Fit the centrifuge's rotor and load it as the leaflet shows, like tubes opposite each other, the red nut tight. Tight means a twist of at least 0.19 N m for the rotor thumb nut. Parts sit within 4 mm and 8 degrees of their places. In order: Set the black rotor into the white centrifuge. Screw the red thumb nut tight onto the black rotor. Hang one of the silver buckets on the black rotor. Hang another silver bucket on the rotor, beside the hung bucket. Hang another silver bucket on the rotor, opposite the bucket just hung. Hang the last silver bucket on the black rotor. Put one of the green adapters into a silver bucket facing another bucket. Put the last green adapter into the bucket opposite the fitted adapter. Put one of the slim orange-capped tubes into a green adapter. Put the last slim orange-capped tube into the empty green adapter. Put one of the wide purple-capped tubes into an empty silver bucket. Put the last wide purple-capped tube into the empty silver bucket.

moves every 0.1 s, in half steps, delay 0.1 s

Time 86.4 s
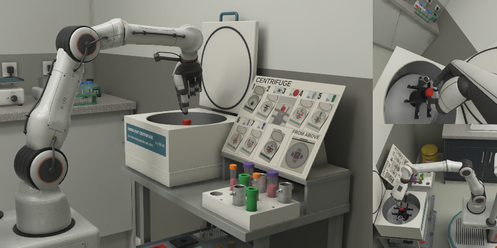C511 R499571697508600502487499599023t521535676i522599678m509561604r486556590l470555581e421509598

R530502397498502498500r500500502l500501502
R532504397r500501502
R532504397
R532506397498502500500
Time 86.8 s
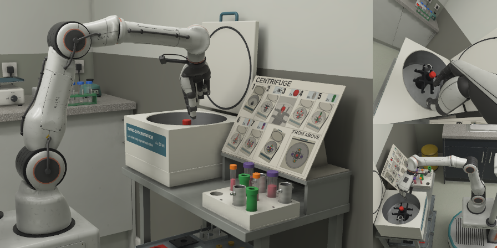C511 R506571675510600502489499599024t521535676i522599678m509562605r486557593l470555584e417506590

R532508399498502498500
R532512397
R532512397496502500500
R532514399496502500500
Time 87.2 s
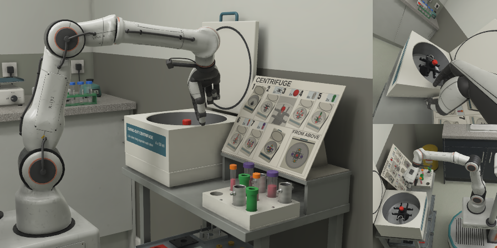C511 R513573653511599503490499599025t521535676i522599678m509562605r486557594l470555584e416505585

R532516401496502498500
R532518401
R532520401
R534520397498500498500
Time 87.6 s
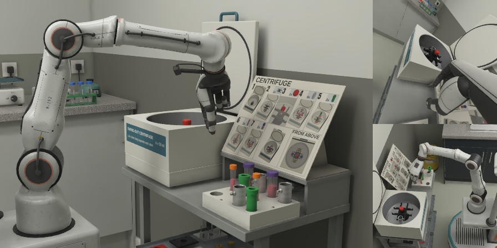C511 R520576632512599502491499600025t521535676i522599678m509562605r486557594l470555584e417505582

R532520399498502498500
R532520401
R532520401498502500500
R532518399498502498500
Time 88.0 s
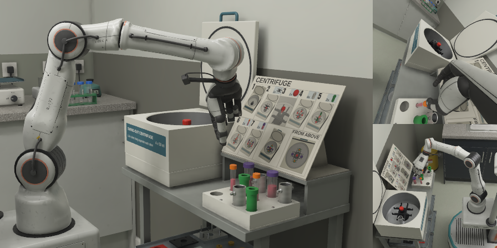C511 R527580610513599502492499600025t521535676i522599678m509562605r486557594l470555584e422507578

R532518401
R532526405
R529534412498502498500
R520548438
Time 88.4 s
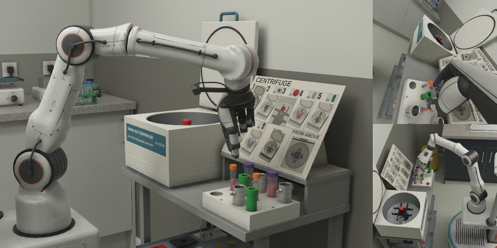C511 R534585588515599502493499600025t521535676i522599678m509562605r486557594l470555584e430510573

R509556467
R503552488496500500500
R500536498
R498518502
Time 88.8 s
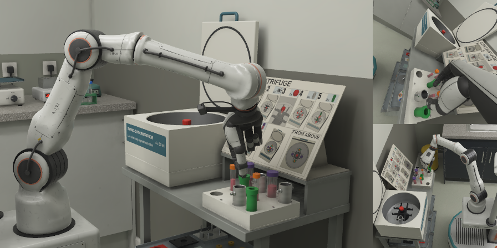C511 R537596579515599502494499600025t521534676i522599678m509562605r486557594l470555584e435512570

R498508500
R498502500
hold
hold
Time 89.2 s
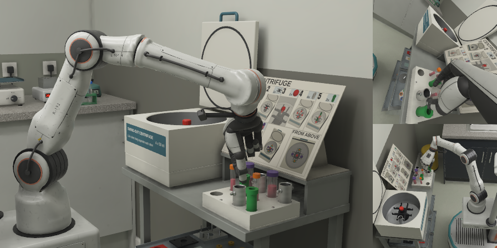C511 R537599579515599501494500600025t521534676i522599678m509562605r486557594l470555584e435512570

hold
hold
hold
R498500504
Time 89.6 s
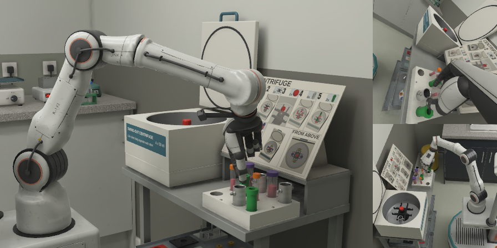C511 R537599579515599501494500600025t521534676i522599678m509562605r486557594l470555584e435512570

hold
hold
hold
hold
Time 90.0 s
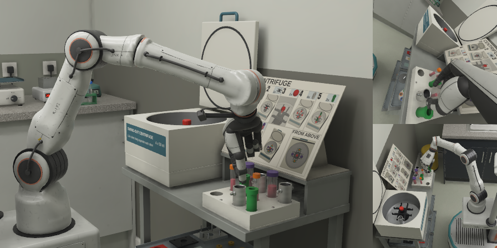C511 R537599579515599501494500600025t521534676i522599678m509562605r486557594l470555584e435512570

hold
hold
hold
R496506500
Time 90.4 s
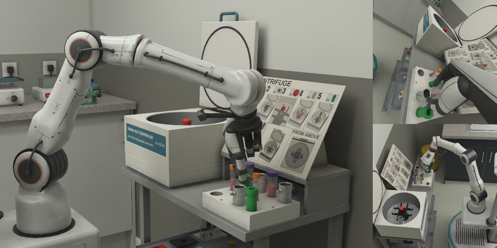C511 R537599579515599501494500600025t521534676i522599678m509562605r486557594l470555584e435512570

R496516498500498500500
R496526498
R498532498t500502500i500498500
R498528500t500504500i500496500
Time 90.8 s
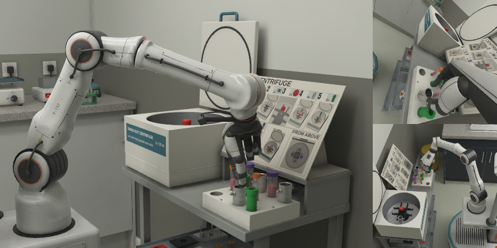C511 R536603579515599501493500600025t521535676i522599678m509562605r486557594l470555584e436513569

R498520500t500504500
Rt500504500i500496500
R498502500t500503500i499496500
Rt500499500i499496500
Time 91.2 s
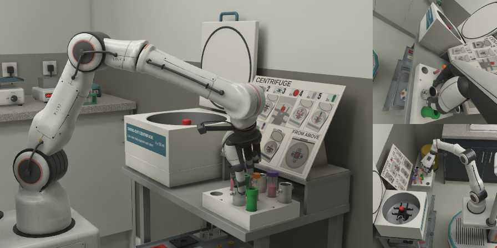C511 R536607579515599501493500600019t522539676i522596678m509562605r486557594l470555584e437513569

Rt500502499i500498499r500500499
Rt500507498i501494498m500500497r500500497l500501497
Rt501513497i502490497m500499495r500500496l501501496
Rm500500495r500500496
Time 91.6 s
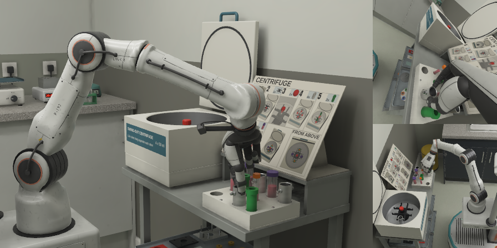C511 R536607579515599501493500600017t522539676i522594678m509562605r486557593l470556583e437513569

Ri501490498m500500495r500500496l501501496
R498496500m500500496r500500496
R498484500m500500496r500501496l500501497
R498470500m500500496r500501496l500501497
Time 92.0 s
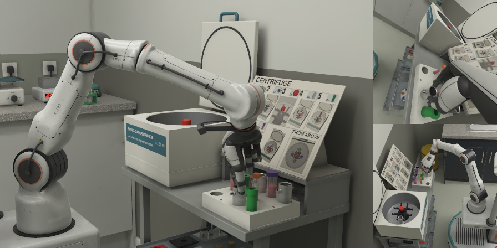C511 R536607579515599501493500600016t522541676i522594678m509562598r486557587l470557578e437513569

R498446502t500510498m500500496r499501496l500501497
R498428504m500500496r499501496l500501497
R496410516
R493406531500502500500m500501497r500502498l500501498
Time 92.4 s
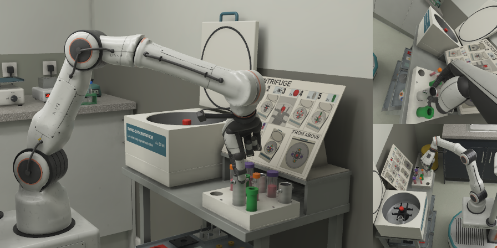C511 R536597579516599501493500600016t522541676i522594678m509562592r486558582l469558574e434512570

R489420549500514500500
R488440563500526500500
R486450581500532500500m500501499r499502499
R483452593502534500500
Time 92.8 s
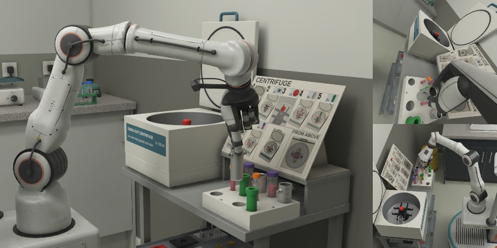C511 R535580589515599499503501600016t521541676i522594678m509563590r486560580l469559573e427508574

R480454599502534498500
R480454599500532498500
R480454597500532498500
R482452599502532498500
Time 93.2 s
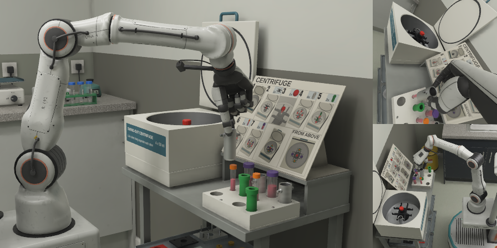C511 R532570609514599495528501596017t521541676i522594678m509564589r485561580l469560572e414505579

R482452599502532498500
R482456599502534496500
R482460599502534496500
R482462603502534498500
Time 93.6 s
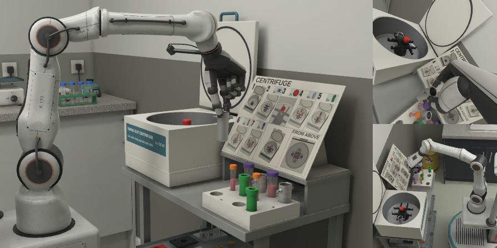C511 R528561630512599491551501586017t521541676i522594678m509564589r485561580l469560572e406504581

R484468605502536498500
R484476605500536498500
R483478607500534498500
R483484607502532498500
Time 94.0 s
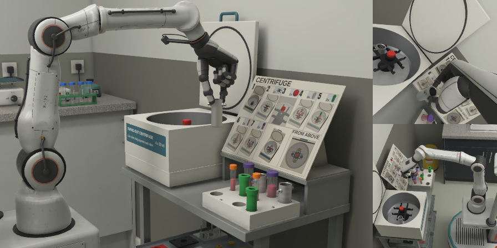C511 R524554656509599488574501567017t521541676i522594678m509564589r485561580l469560572e409504586

R483490607502534498500
R483494607502534498500
R483498607500534498500
R483502607500536500500
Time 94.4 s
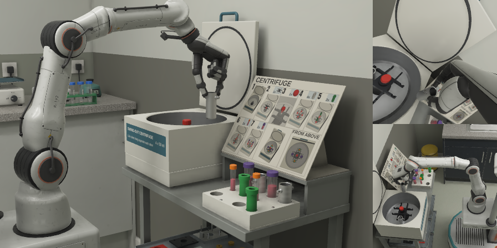C511 R521552677507599486587501549017t521541676i522594678m509564589r485561580l469560572e414506595

R484504603500534500500
R484504599500532500500
R488504581500530500500
R492506563500528500500
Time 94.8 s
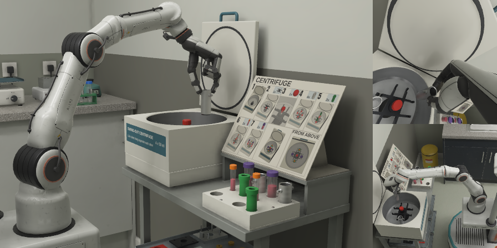C511 R518553699503599485597500524017t521541676i522594678m509564589r485561580l469560572e424515615

R493508550500524500500
R492528543500514500500
R492546535500504500500
R498544518
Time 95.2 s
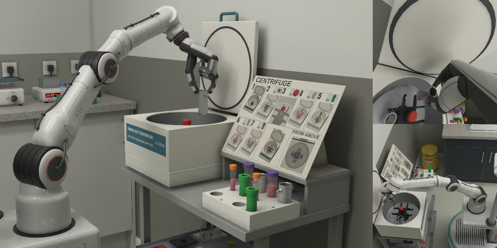C511 R515558713501599484600500507017t521541676i522594678m509564589r485561580l469560572e430530633

R500532504
R500518496502500500500
R498508496
hold
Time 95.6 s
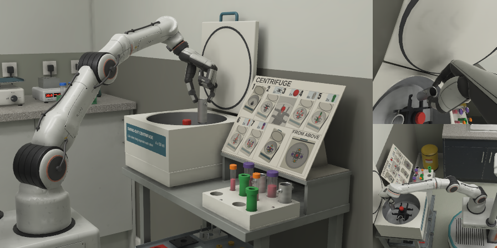C511 R515565715501599484600500507017t521541676i522594678m509564589r485561580l469560572e429528632

hold
hold
R500498496
hold
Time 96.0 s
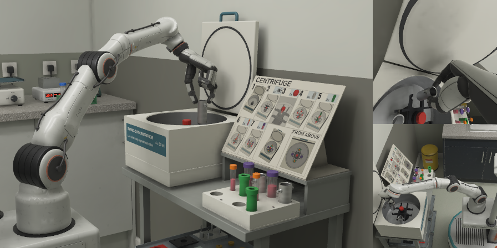C511 R515565715501599485600500507017t521541676i522594678m509564589r485561580l469560572e429528632

hold
hold
hold
hold
